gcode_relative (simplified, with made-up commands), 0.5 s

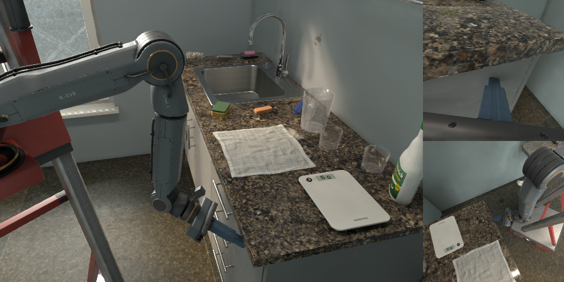R 415 444 818, 81 38 -45, 42 -91 -1, 0. Camera 764 -89 1596, -56 63 -55, 75 66 0

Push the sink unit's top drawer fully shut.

G91 G1 X8.2 Y12.8 Z0.2 A-0.1 B-0.2 C0.1 S0.2
